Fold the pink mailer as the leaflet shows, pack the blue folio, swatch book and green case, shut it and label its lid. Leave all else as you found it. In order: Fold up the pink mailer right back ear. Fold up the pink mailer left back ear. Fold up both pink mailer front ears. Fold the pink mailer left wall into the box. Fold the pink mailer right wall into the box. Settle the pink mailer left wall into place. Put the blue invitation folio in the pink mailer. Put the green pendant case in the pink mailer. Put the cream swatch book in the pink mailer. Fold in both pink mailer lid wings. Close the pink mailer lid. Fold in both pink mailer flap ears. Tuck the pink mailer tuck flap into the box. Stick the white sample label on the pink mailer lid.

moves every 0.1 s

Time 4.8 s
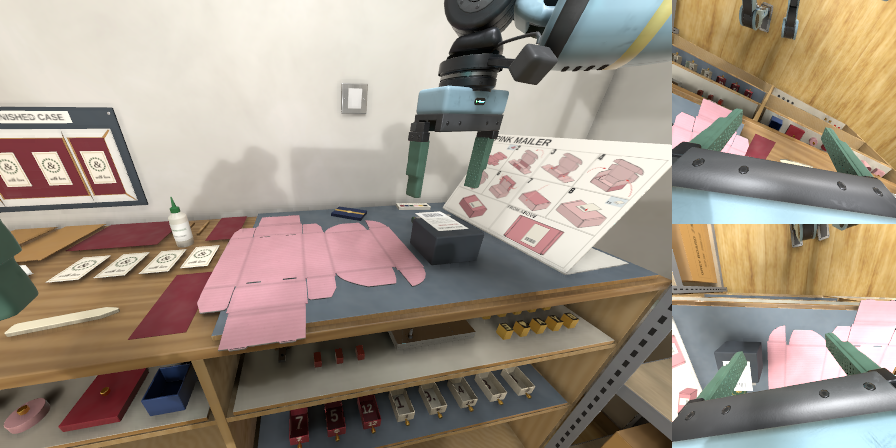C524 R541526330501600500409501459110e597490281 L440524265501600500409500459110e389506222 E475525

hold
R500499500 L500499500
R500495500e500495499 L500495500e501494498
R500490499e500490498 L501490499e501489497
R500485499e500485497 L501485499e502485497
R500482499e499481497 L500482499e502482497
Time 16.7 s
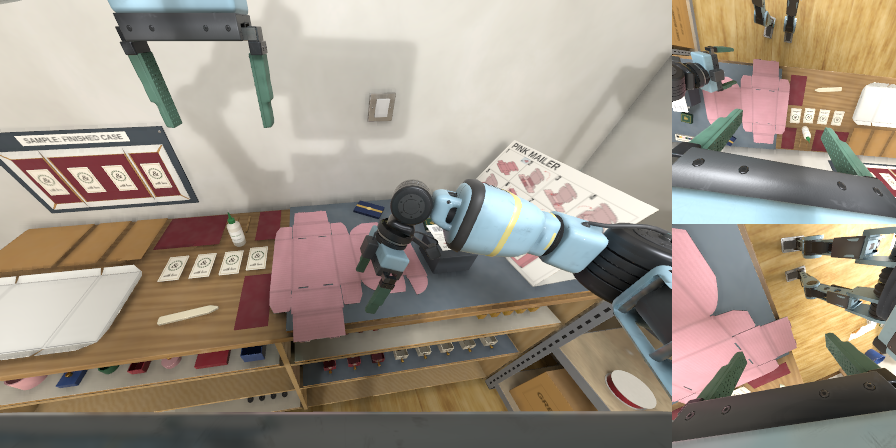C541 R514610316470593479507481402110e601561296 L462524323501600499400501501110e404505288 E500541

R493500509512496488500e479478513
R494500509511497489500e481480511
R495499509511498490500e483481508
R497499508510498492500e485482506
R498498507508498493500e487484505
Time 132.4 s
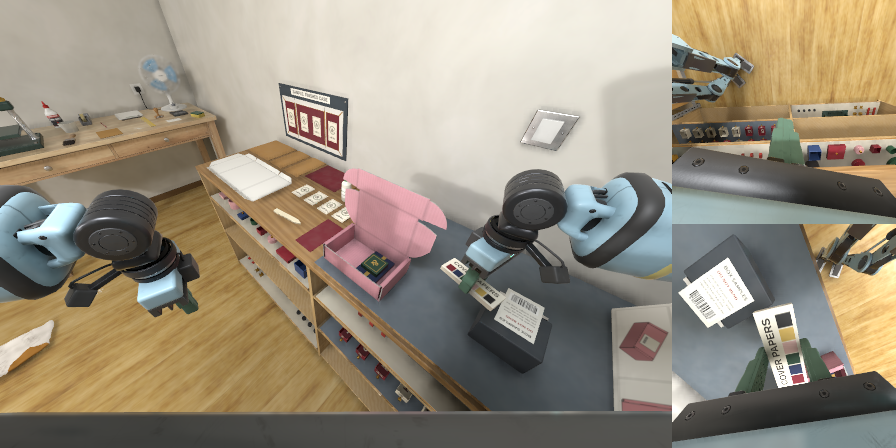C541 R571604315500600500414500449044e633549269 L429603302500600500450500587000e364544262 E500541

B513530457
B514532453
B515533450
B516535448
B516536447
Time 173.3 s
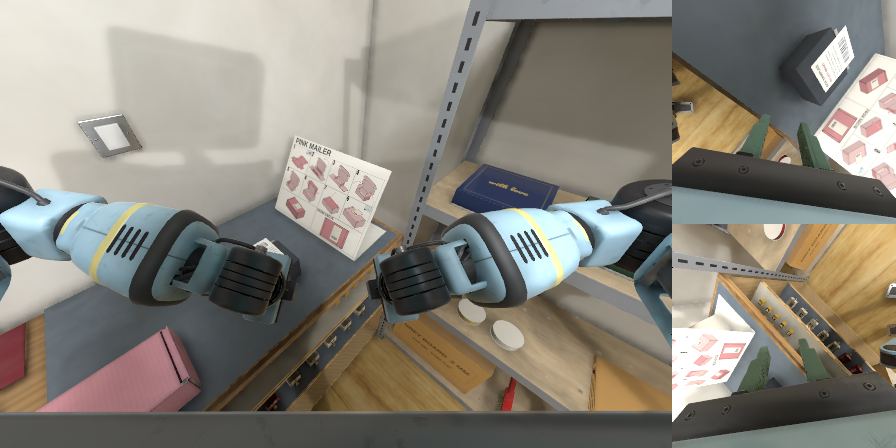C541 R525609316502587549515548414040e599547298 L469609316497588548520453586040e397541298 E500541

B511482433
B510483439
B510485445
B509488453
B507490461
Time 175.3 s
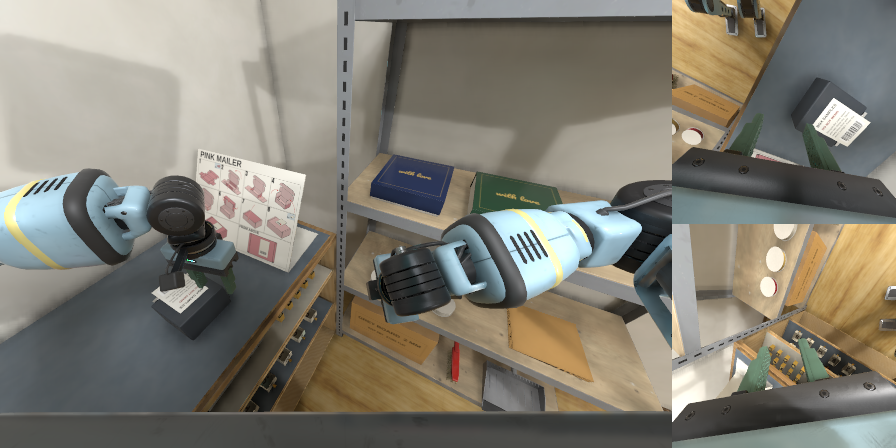C541 R525610315502587549515548414040e599547298 L435605316492600499402493517056e373545279 E500541

L466496502488452494500e483502479
L467498503487451494500e485503480
L468499504486452494500e488504482
L468498506484453495500e490503484
L468500507482453495500e493504488
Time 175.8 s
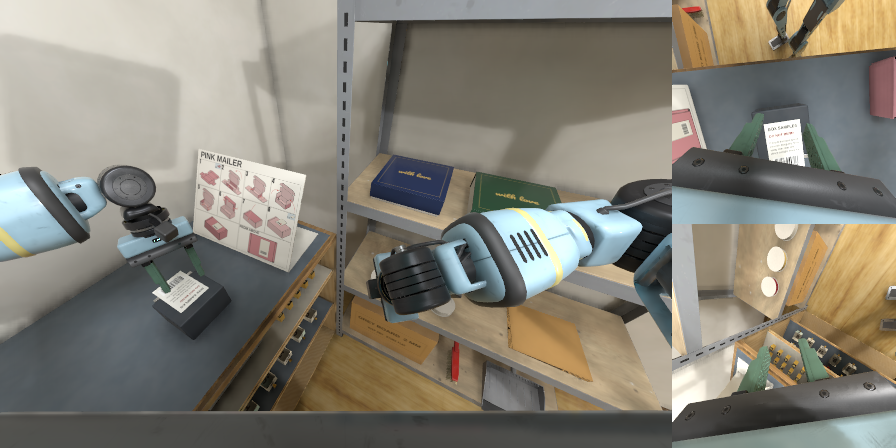C541 R525609316502587549515548414040e599547298 L415604319519595474431494428056e365547269 E500541

L469500509482454496500e494504491
L469500511482454496500e495504492
L470501512481454495500e496505493
L471500514480454495500e498505495
L471502515479455494500e500506499
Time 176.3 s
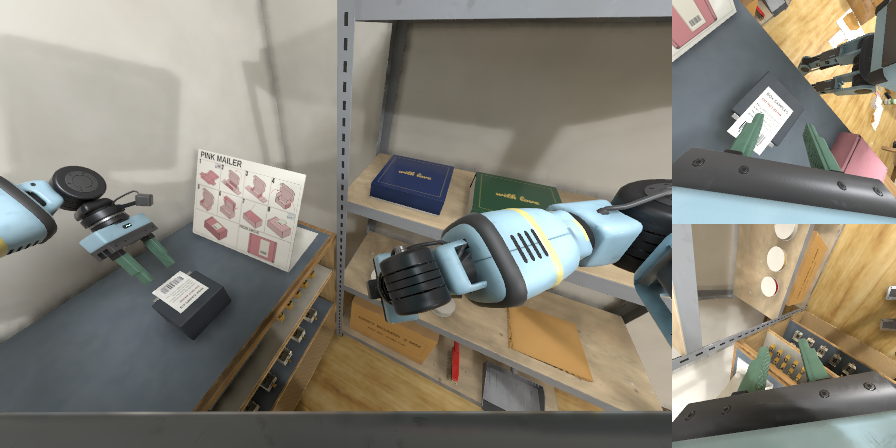C541 R525609316502587549515548414040e599547298 L401604324549582472499468405056e363549265 E500541

L471503516477456493500e502507502
L471502517477457491500
L471503518476457491500
L472504518477459491500
L482512512483468494500
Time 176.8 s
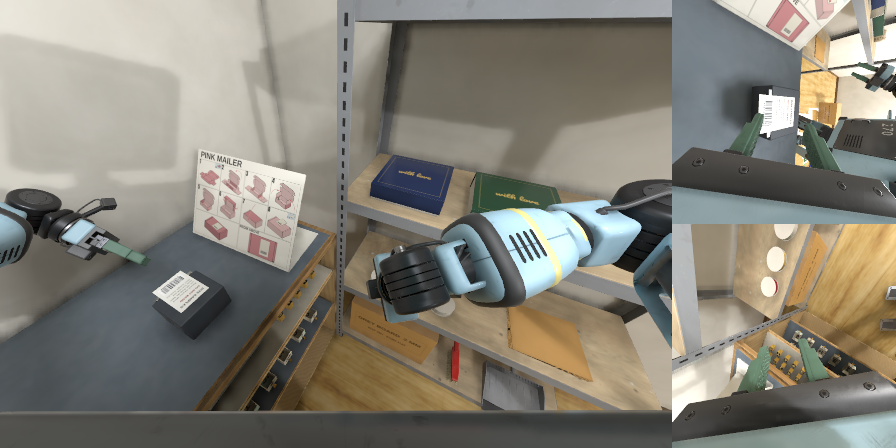C541 R525609316502587549515548414040e599547298 L384606335579561494554427458056e365554267 E500541

L493520505490480496500
L498515501495490498500
hold
hold
L501500500
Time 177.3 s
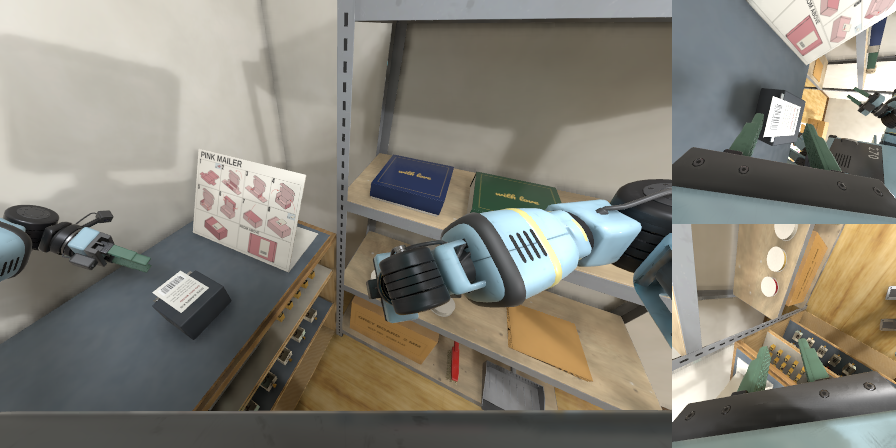C541 R525609316502587549515548414040e599547298 L383611335581559501557423471056e364557266 E500541

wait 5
L500499501
hold
hold
hold
L509511497500501500500
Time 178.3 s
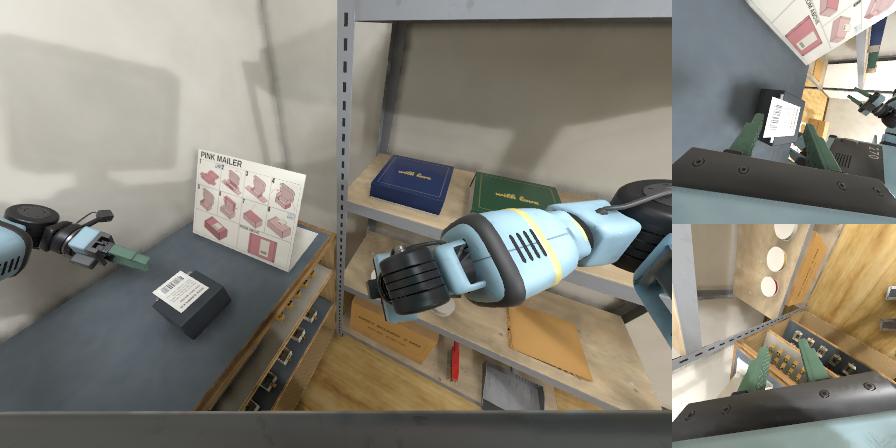C541 R525609316502587549515548414040e599547298 L383610335580559501557423471056e364557266 E500541

L518521494
L521521492
L519515492500500500488e495499491
L512509493
L506504496
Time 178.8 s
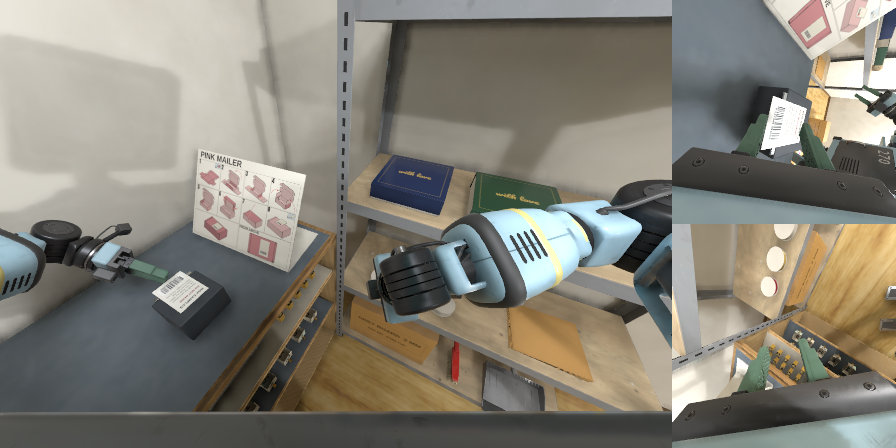C541 R525609316502587549515548414040e599547298 L392619332580560500557423470044e362558262 E500541

L504501499500500500460
L502500500500500500460
L505500498500501499469
L505501498
hold
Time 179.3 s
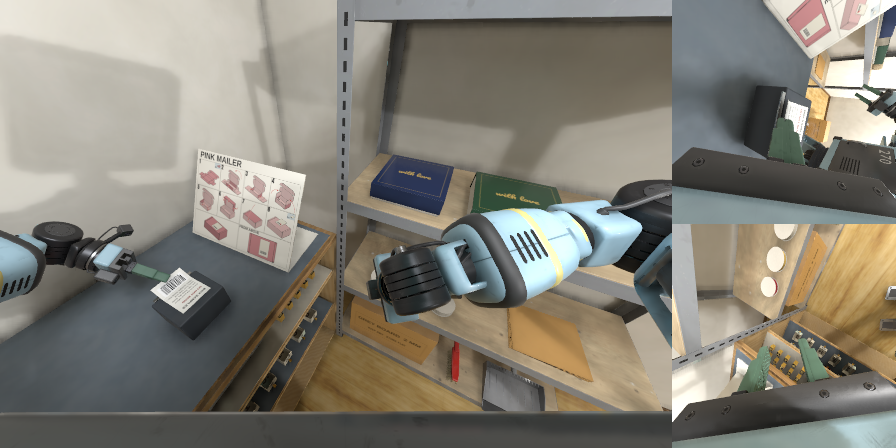C541 R525609316502587549515548414040e599547298 L393619331580559500557423470000e362558261 E500541

hold
L498501500
L498496501
L497489501
L493479503498500497500
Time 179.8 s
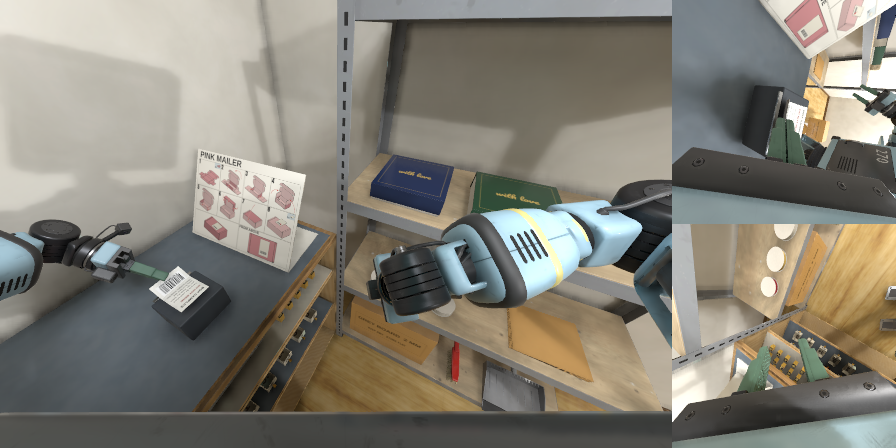C541 R525609316502587549515548414040e599547298 L393617331581559500556423470000e362557261 E500541

L488473506496500494500
L482471510496500493500
L477473513496500493500
L483481510497500495500
L493492504
